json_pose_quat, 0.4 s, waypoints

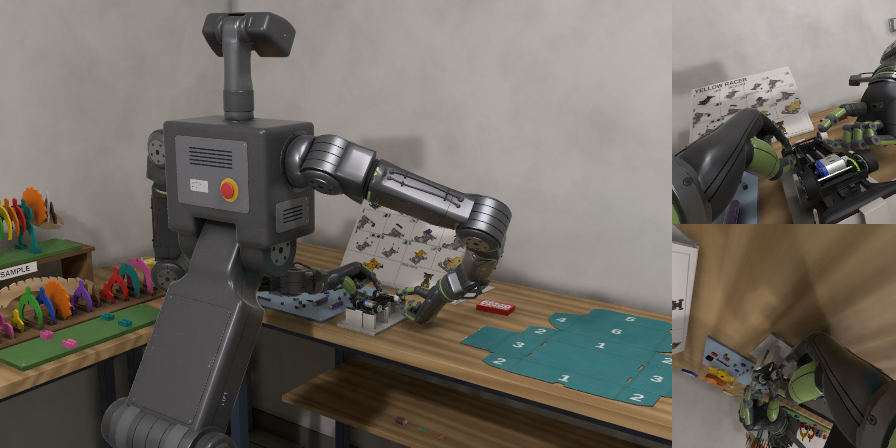R 380 -188 44, 2 100 2, -3 2 -100, 5, tips 15 32 124, 16 58 126, 7 45 63, -10 43 56, -22 42 51. L 383 -109 46, 51 -56 -65, -76 7 -65, 7, tips 16 -31 124, 16 -63 125, 7 -45 62, -10 -43 56, -22 -41 51. Base. Camera -1182 -1092 664, 80 56 -23, 57 -82 0
{"right": {"position": [0.380, -0.188, 0.044], "rotation": [0.716, -0.698, 0.020, 0.002], "gripper": 0.005, "thumb": [0.015, 0.032, 0.124], "index": [0.016, 0.058, 0.126], "middle": [0.007, 0.045, 0.063], "ring": [-0.010, 0.043, 0.056], "little": [-0.022, 0.042, 0.051]}, "left": {"position": [0.383, -0.109, 0.046], "rotation": [0.043, -0.541, 0.731, -0.414], "gripper": 0.007, "thumb": [0.016, -0.031, 0.124], "index": [0.016, -0.063, 0.125], "middle": [0.007, -0.045, 0.062], "ring": [-0.010, -0.043, 0.056], "little": [-0.022, -0.041, 0.051]}, "base": [0.000, 0.000, 0.000]}

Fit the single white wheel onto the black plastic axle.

{"right": {"position": [0.380, -0.191, 0.044], "gripper": 0.000, "thumb": [0.018, 0.039, 0.122], "index": [0.017, 0.051, 0.124]}, "left": {"position": [0.383, -0.110, 0.046], "rotation": [0.042, -0.541, 0.731, -0.414], "gripper": 0.000, "thumb": [0.018, -0.048, 0.119], "index": [0.018, -0.046, 0.120], "little": [-0.021, -0.041, 0.051]}}
